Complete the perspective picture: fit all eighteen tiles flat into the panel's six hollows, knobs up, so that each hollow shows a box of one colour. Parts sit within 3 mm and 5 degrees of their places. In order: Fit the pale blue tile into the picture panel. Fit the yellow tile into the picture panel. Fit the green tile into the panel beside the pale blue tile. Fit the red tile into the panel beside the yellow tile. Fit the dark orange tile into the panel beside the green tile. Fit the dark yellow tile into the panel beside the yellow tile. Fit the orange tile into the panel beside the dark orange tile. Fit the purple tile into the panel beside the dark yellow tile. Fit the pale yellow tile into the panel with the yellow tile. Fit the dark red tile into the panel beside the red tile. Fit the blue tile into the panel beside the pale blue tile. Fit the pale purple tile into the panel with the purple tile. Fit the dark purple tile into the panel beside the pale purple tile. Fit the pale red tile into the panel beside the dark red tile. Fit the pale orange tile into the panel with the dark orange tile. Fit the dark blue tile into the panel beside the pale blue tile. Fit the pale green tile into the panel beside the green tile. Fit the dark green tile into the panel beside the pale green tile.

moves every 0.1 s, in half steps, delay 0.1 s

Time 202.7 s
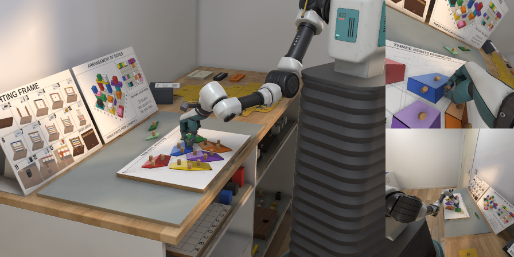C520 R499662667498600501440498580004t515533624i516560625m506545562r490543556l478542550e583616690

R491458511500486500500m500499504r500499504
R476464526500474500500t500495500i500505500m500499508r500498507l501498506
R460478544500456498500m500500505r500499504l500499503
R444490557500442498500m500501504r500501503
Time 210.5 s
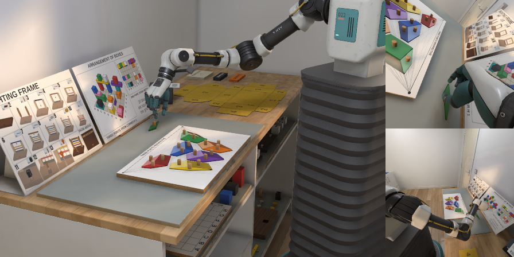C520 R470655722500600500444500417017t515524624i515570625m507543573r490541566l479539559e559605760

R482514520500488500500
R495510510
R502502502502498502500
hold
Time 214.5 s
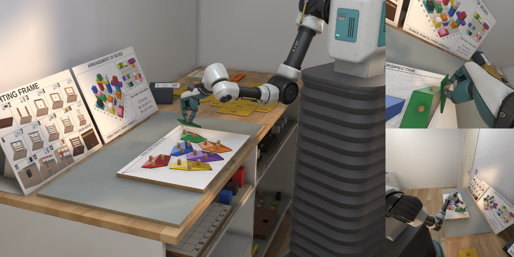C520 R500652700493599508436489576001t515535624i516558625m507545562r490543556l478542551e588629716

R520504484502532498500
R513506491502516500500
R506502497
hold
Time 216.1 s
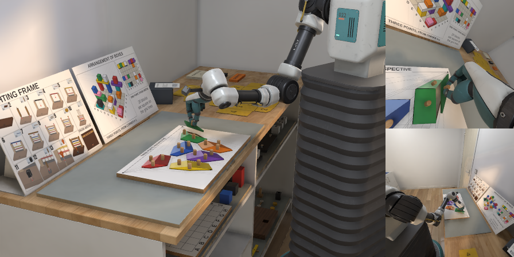C520 R503654697495599511452488587001t515535624i516558625m507545562r490543556l478542551e586626707

R504524498
R502526498
R504518498
R511510493
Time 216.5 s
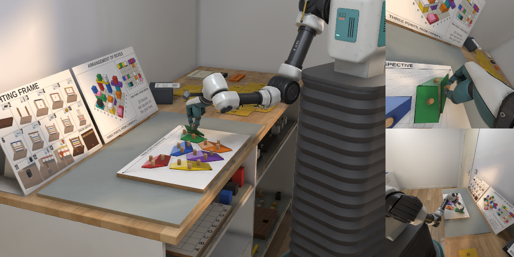C520 R503659697496599511452488587001t515535624i516558625m507545562r490543556l478542551e587627708

R515502485
R513500489496500498500
R506502499490500497500
R499504506488500495500
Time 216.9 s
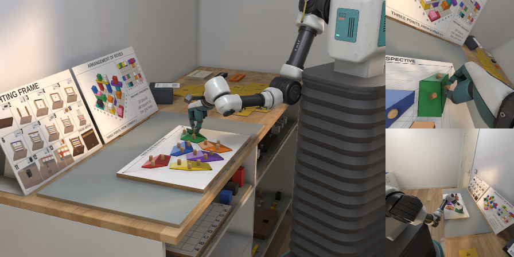C520 R505660695496599510452489587001t515535624i516558625m507545562r490543556l478542551e589627707

R499504506488500495500
R500502502490500497500
R502502502
hold
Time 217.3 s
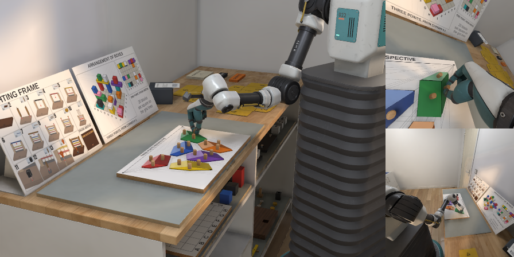C520 R505662696499600502451498587001t515535624i516558625m507545562r490543556l478542551e588627710

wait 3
Rt501505498i501494498
R502496498t500502499i500498499
Rt500499500i500501500
R502494498t500497500i500503500
R502486500498500500500t500495500i499505500
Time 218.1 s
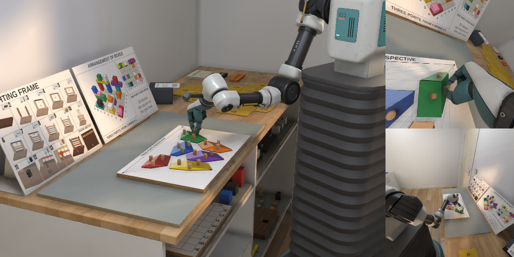C520 R505662696499600501451498587002t515534624i516558625m507545562r490543556l478542551e588627710

R502474498496500498500t500490500i499511500m500499505r500500503l500498504
R503456494t500492500i499509500m500499504r500499504l500499503
R503442486i500505500m500499507r500498507l501498505
R505436464r500499504l501500503
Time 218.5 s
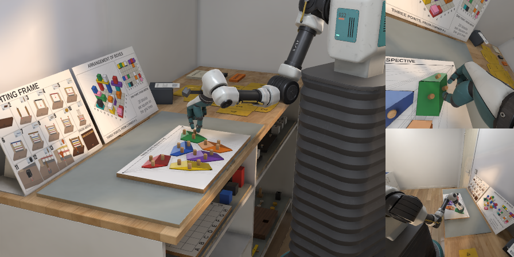C520 R505658696500600500451500587015t515526624i515568625m507544566r490542559l478540554e587627710

R509438443r500501503l500500503
R511444425m499500502r500500502l500500502
R512452417m499500502r500500502
R512462417m500500502l501500501
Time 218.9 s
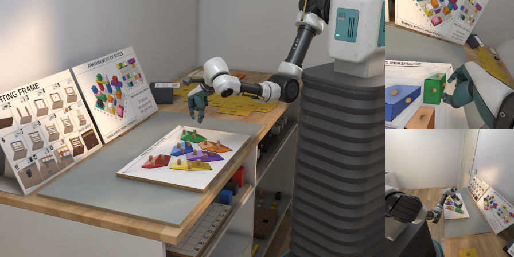C520 R506646685500600500452500587017t515524624i515569625m507543570r490541563l478540557e585623700

R511472429m500500502r500499501l501500501
R508482457m500500502r500499501
Rr500499501l500499501
Rm500501501
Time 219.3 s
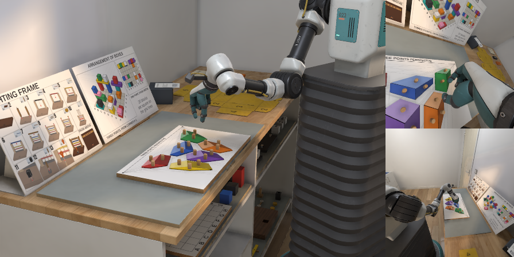C520 R508640671500600500452500587017t515524624i515569625m506543573r490540565l479540559e585616689

Rm500501501
hold
hold
hold
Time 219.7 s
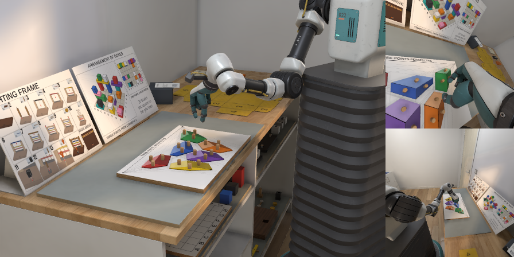C520 R508640671500600500452500587017t515524624i515569625m506544574r490540566l478539559e585616689

hold
hold
hold
hold
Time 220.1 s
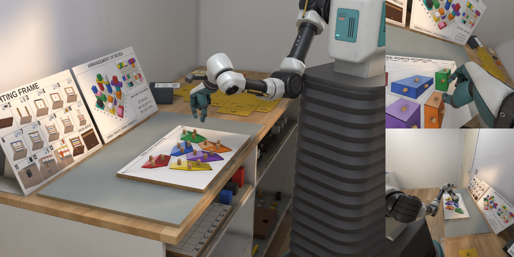C520 R508640671500600500451500587018t515524624i515569625m506544574r490540566l478539559e585616689

hold
hold
hold
hold
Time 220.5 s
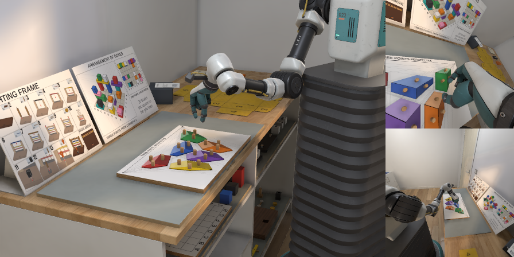C520 R508640671500600500451500587018t515524624i515569625m506544574r490540566l478539559e585616689

done
